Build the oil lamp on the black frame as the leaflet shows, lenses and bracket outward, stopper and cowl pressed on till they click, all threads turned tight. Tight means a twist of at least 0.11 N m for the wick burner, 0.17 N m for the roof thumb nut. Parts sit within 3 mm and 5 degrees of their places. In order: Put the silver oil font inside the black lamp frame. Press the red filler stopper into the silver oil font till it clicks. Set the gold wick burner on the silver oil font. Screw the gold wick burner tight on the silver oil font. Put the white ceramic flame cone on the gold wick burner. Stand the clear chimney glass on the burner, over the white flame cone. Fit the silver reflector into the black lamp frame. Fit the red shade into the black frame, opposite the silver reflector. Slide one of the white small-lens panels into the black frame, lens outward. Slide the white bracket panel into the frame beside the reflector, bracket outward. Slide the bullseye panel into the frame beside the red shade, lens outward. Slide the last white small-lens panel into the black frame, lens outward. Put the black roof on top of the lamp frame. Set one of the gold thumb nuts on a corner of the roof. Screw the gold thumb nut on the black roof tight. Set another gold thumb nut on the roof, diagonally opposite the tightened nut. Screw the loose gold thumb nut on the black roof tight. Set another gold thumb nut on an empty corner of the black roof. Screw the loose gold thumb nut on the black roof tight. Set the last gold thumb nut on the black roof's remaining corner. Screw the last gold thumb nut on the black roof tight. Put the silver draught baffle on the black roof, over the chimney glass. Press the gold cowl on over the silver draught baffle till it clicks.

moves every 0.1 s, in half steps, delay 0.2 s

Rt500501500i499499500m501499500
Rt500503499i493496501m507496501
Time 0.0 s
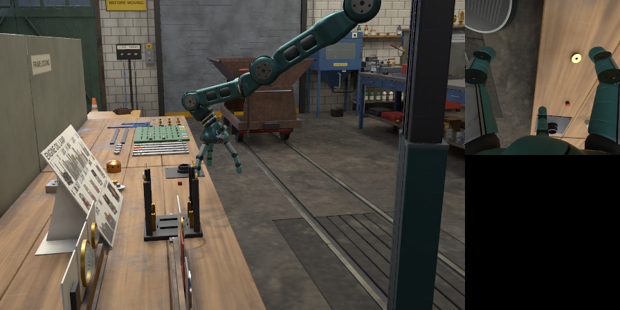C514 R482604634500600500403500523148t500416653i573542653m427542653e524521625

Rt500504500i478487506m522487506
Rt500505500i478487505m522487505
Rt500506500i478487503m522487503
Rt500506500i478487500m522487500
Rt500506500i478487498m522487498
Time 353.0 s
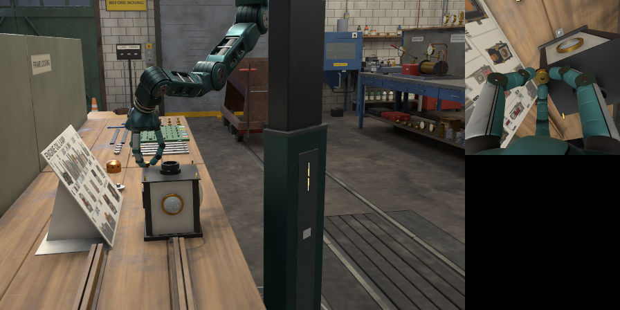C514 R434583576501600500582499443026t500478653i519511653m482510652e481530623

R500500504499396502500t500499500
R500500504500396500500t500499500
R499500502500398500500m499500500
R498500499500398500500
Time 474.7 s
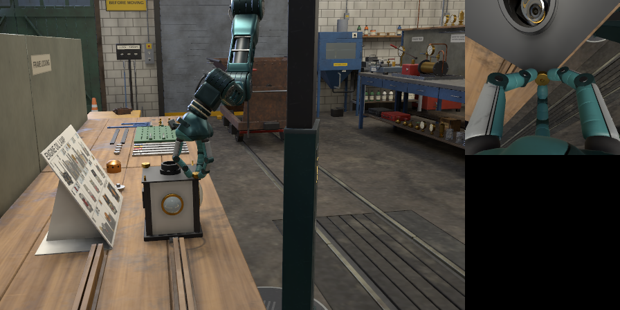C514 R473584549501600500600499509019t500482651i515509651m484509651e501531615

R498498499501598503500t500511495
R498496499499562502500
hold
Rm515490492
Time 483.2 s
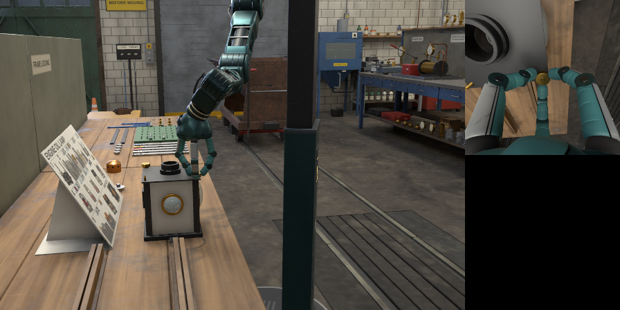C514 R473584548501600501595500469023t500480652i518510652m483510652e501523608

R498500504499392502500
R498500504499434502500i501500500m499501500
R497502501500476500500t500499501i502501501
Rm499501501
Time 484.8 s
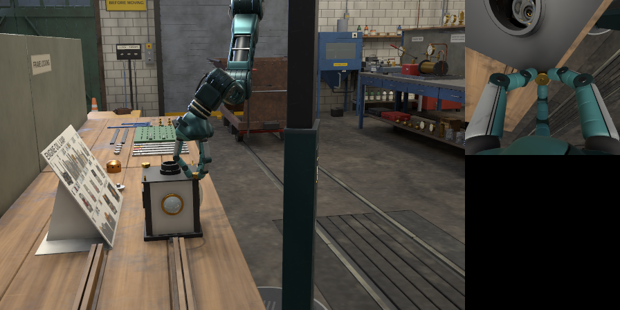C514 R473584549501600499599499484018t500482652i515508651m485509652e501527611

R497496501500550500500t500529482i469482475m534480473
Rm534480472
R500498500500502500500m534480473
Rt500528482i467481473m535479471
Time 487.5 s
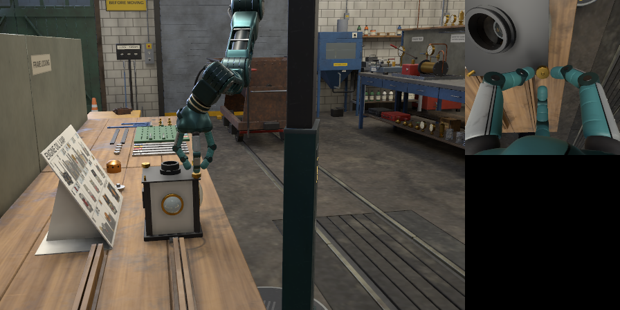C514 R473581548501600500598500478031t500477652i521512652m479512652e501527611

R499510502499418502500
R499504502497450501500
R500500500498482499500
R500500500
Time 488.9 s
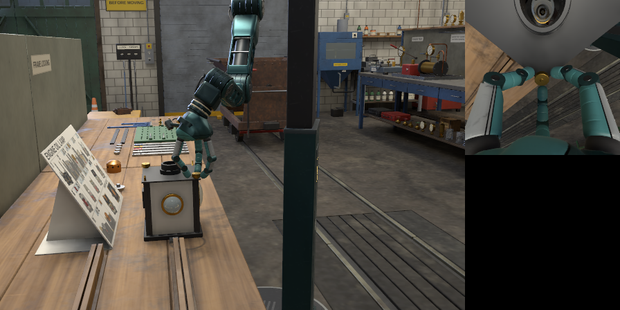C514 R473584549500600500591500542031t500476652i521512652m479512652e501536620

R502500501500514500500i497498500m504498500
R502500501500524500500t500504500i497498500m504498500
R500500500500560500500t500499501i497498501m504497500
R500500500502596501500i497498501m500500499
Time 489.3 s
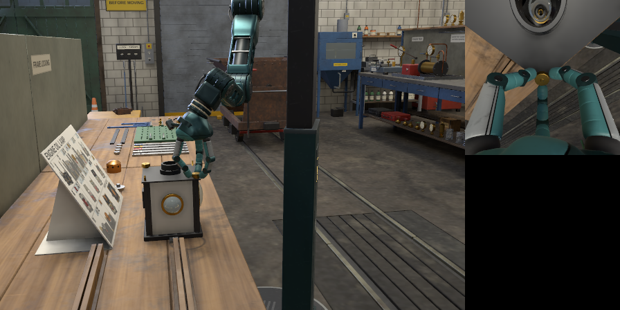C514 R473584549500600500595500531023t500480652i517510652m482510653e502535619

R500500500502610501500t500511495i487493493m515491492
R498498499500606500500t500523487i474485481m528484480
R498496499500570500500t500531481i467481470m537479470
R496496500501526503500t500529482i469482473
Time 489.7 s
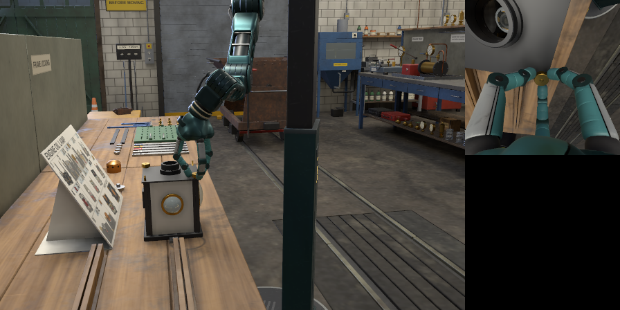C514 R474584549500600500594500466019t500481652i514508652m483510652e500521606

Ri470483475
hold
Rt500524486i474485481m530483478
R497496501498498499500t500509496i489494494m513493494
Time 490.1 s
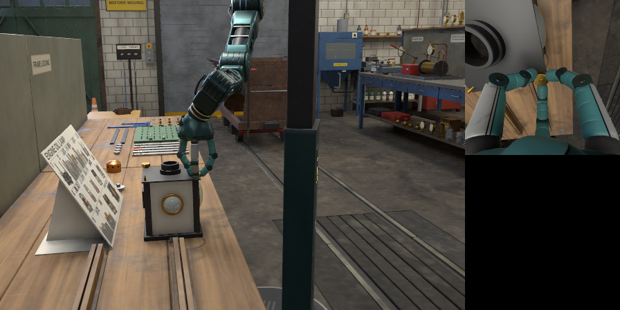C514 R474584549499600501585501447017t500482651i513507650m484509652e500518604

R498496499498492499500t500499500i499500500m500500501
R497496501500486500500t500499500i501500500m499500500
R497496501500480500500t500498499i501500499m499501499
R498500499499450497500t500498500i501500499m499501499
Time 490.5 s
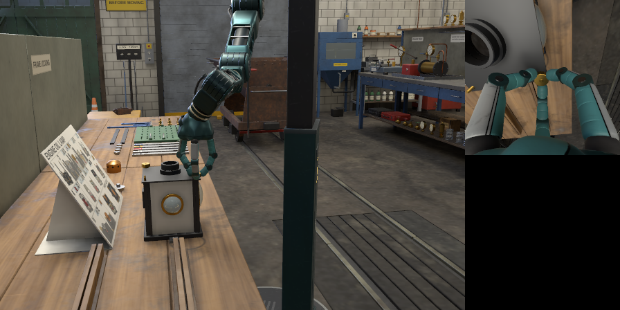C514 R473584549500600501587501450021t500480652i515508652m483510653e500519605

R501502498499418497500t500498500
R500500500500402500500
R499498502499404502500
R499500502499438502500
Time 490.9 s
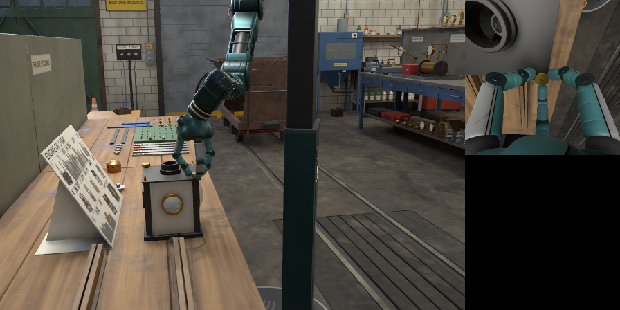C514 R473584548501600501600499503025t500478652i516509651m481511652e502530613

R499500502497476501500
R498500499498496499500i502501500m499500500
Rt500499501i503502501
Rm499501500
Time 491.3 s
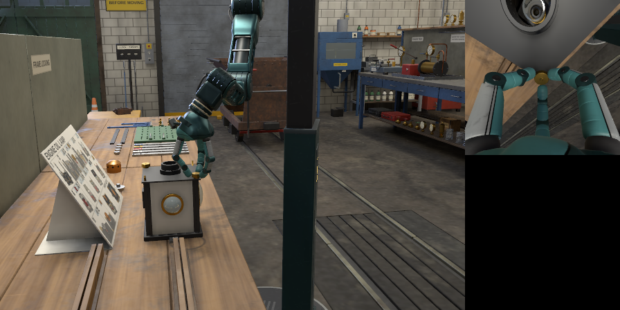C514 R473584549500600500595500531025t500478652i516509651m481511652e502535619

Rt500500501i501500501m501499500
R502500501500502500500t500505500i498499501m504498500
R502500501500504500500i497498501
R500500500500506500500t500505500i496498500m504498500
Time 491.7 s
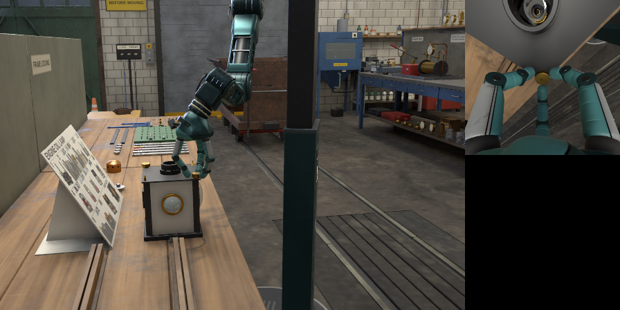C514 R473584549500600500595500530026t500479653i518511652m482511652e502534618

R500502500500508500500t500504498i496498498m504498498
R502502501500514500500t500514493i484491490m517490490
R502500501500524500500t500521488i474485482m526485482
R500500500500546500500t500523487i473484481m527484481
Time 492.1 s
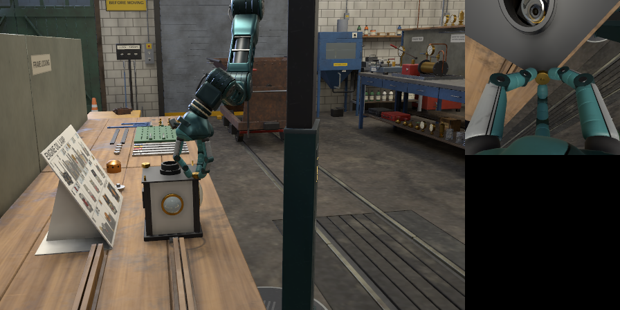C514 R473584548500600500597500525021t500481653i516509652m484509652e502534617

R500498500502566501500t500526485i471483478m530483478
R500498500502548501500t500525485i472484479
R500498500500518500500t500522488i475485482m527484481
R500498500500504500500t500524486i471484479m529483478
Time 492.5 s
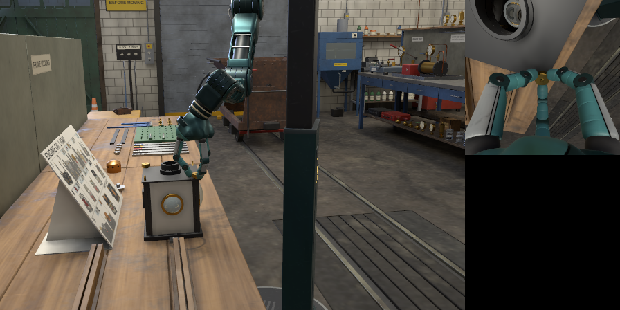C514 R473584549500600501599500487017t500483652i514508651m485509651e502528611

Rt500527483i468482475m532481474
Rt500528482i467481473m534480472
hold
hold
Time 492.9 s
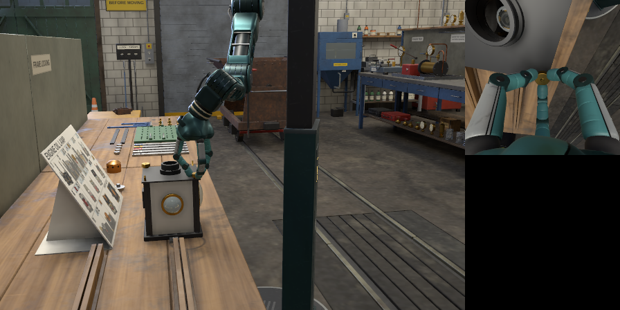C514 R473584549500600500599500486017t500483651i514508651m485509651e502527611

hold
R502496501
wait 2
Rt500523486i472484480m528484479
R502494501t500509496i488493494m512493494
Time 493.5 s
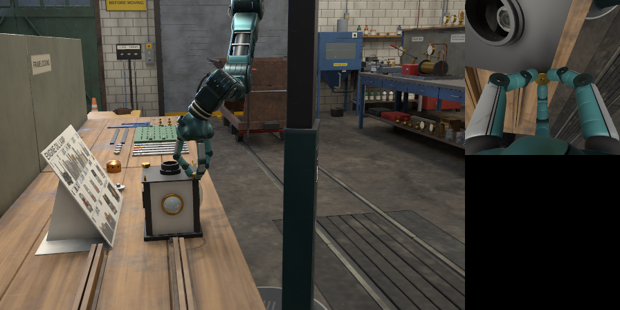C514 R473584548500600501599500486017t500483651i514508651m485509651e502527611

Rt500499500i500500501m500500501
R500490500t500499500i501500500m499500500
R500474500t500499499i501501499m499501499
R500462500t500498500i502501499m498501499
R500474500t500496500i504502500m496502500
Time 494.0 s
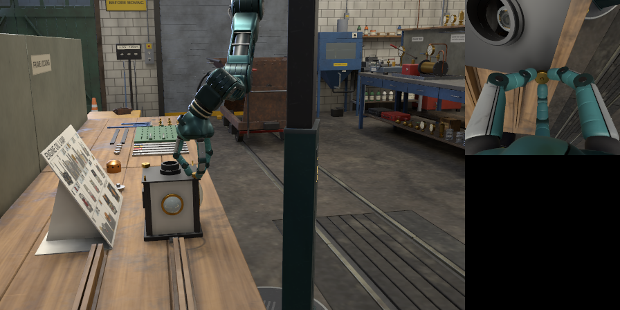C514 R473581548500600500599500486020t500481651i515509651m484509651e502527611

Rt500496501i504502501m496502501
Ri503502501m497502501
Rt500498501
Ri502501501
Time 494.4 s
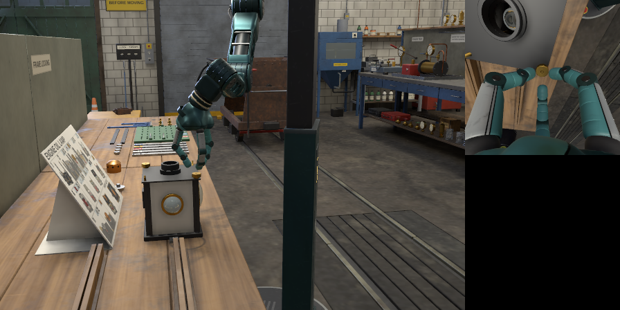C514 R473578548500600500599500486029t500477652i519511652m480511652e502527610

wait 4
R480482530500508500500t500498500i502501500m498501500
R457464562498516499500
R439464589496522500500
R429476606492526503500
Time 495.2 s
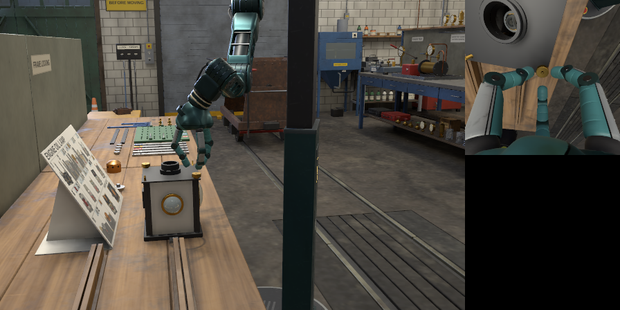C514 R470575552500600500598501481033t500475653i522513653m479512652e499530614

R426498612491530505500
R427518610493532506500
R429542604500532500500
R434562595510532493500
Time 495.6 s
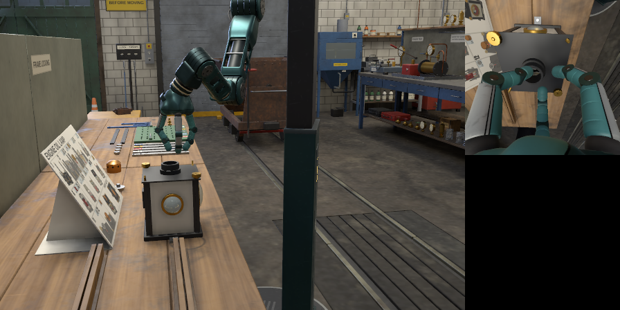C514 R452572577496600493591501459035t500474653i523513653m478513652e494541630

R437578588512530492500
R441588583507528494500
R447594579503526497500
R451596575502526501500
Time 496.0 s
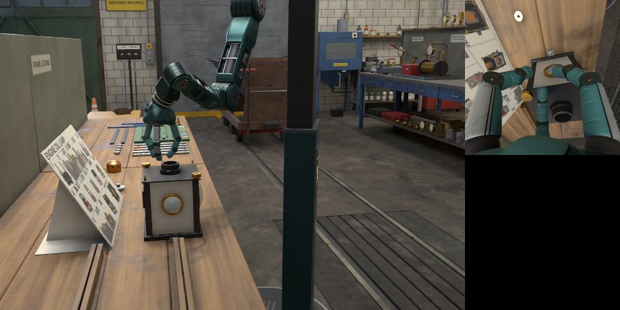C514 R440586595500600499581499442035t500474653i523513653m478513652e489545640

R455590566501524503500
R464578556499520502500
R480546530499510502500
R494514508
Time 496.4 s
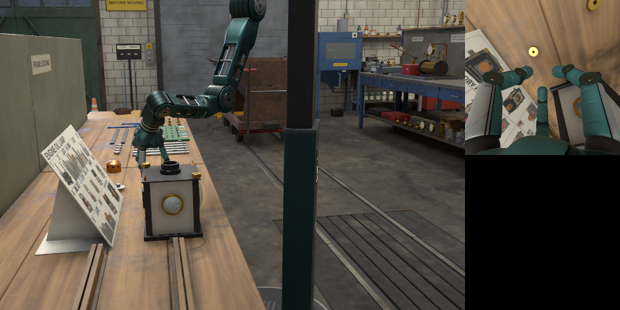C514 R429607610501600500569499427035t500474653i523513653m478513652e485546646

hold
R500498500
R500504500
R498528499502502501500
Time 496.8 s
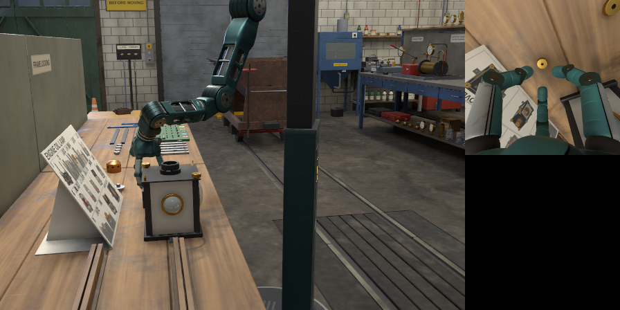C514 R427610613500600500567500426035t500474653i523513653m478513652e485546647

R498552499
R498560499
R500556500
R500540500
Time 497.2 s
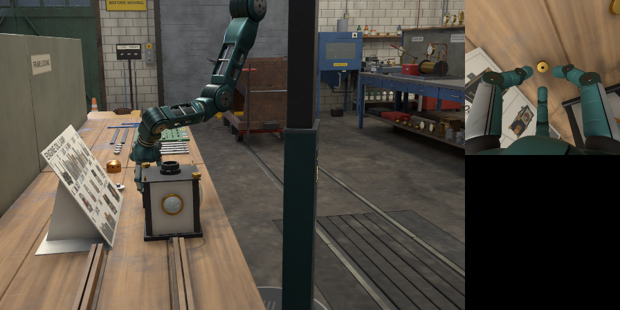C514 R427618613500600501566500425035t500474653i523513653m478513652e483545644

R502524501
R500510500
R500502500
hold
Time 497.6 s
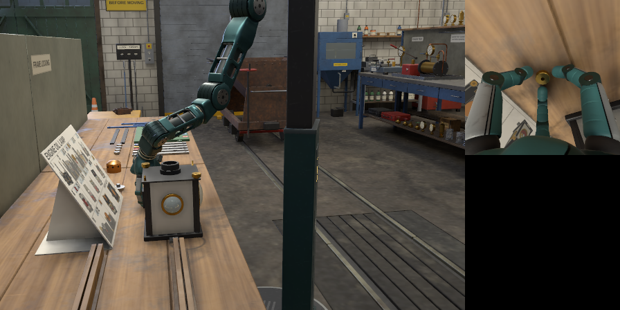C514 R427626613500600501566500425035t500474653i523513653m478513652e482544643

hold
Rt500505500i495497500m504498500
hold
Rt500505500i495497500m504498500
Rt500505500i495497500m504498500
Rt500505500i495497500m504498500
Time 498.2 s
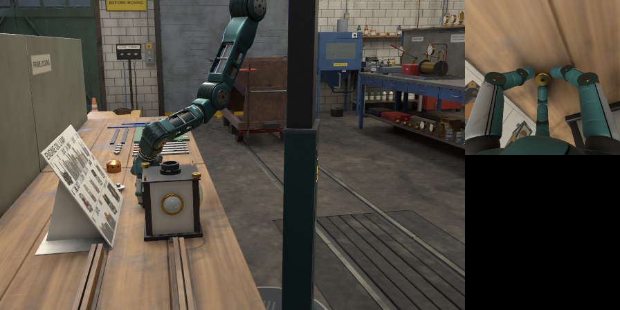C514 R427626613500600501566500425026t500479653i518511653m481511652e482544643

Rt500505500i497499500m504498500
Rt500504498i495497497m504498498
Rt500510495i487492492m512493493
Rt500515491i480488487m519489488
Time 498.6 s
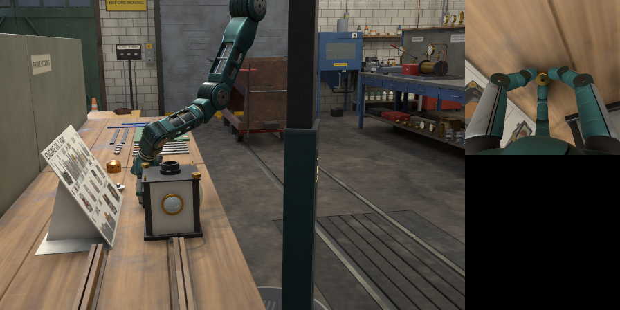C514 R427626613500600501566500425021t500482653i517510653m483510653e482544643

Rt500516492i480488488m520488488
hold
Rt500512494i483490491m516491491
Rt500510495i486492492m513493493
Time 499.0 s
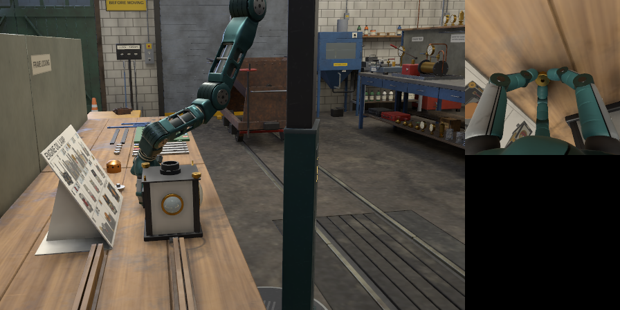C514 R427626613500600501566500425019t500483652i515509652m484509652e482544643

hold
hold
R500462500i486492493
R500426500
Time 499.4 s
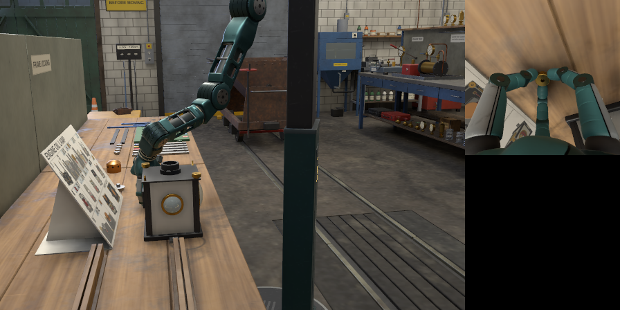C514 R427626613500600501566500425019t500482652i515509652m484509652e482544643

R502416501t500511495i485492492m514492493
R502424501t500513494i483490490m516491491
R502454501t500514493i481489489m518490490
R500484500t500515492i480489488m519489489
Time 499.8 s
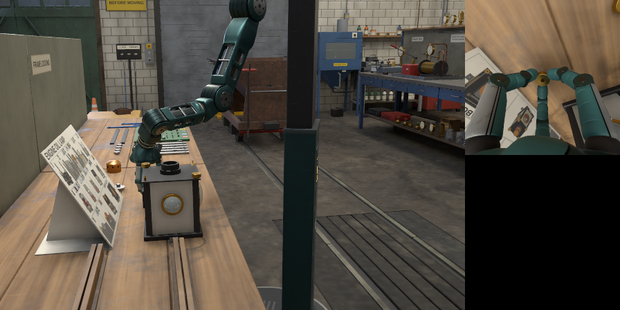C514 R427611613499600500566501425019t500483652i515509652m484509652e485546646

Rt500513494i483490491m516491491
Rt500510495i486492492m513493493
hold
B500500495
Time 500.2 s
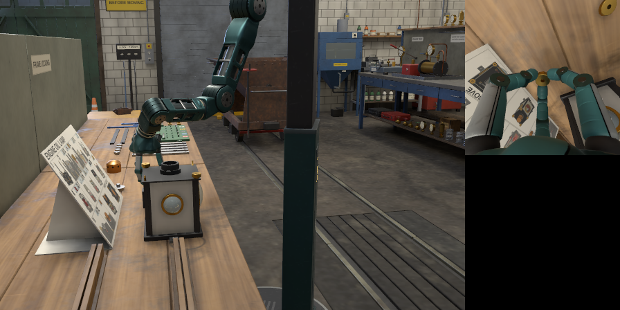C514 R427608612500600501566501425019t500483652i515509652m484509652e485546646

B500500487
B500500476
R499500502 B500500467
B500500458
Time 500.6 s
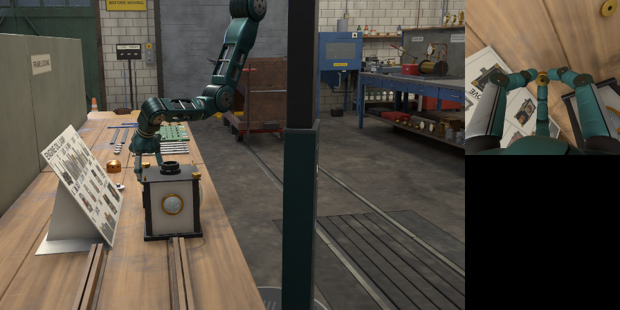C514 R426608615500600501564501423019t500482652i515509652m484509652e484546648

R498500504 B500500450
B500500443
B500500437
B500500431
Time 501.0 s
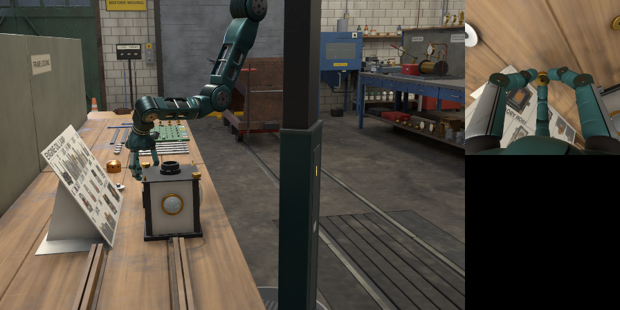C514 R418608633500600501551501414019t500482652i515509652m484509652e481546655

B500500426
B500500424
B500500422
B500500420
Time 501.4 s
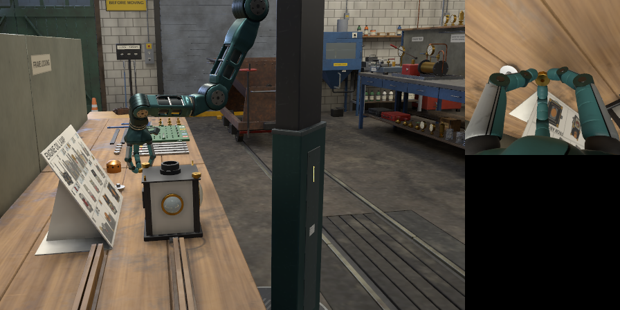C514 R413608655500600501534500406019t500482652i515509652m484509652e480546667

B500500420
B500500421
B500500425
B500500428
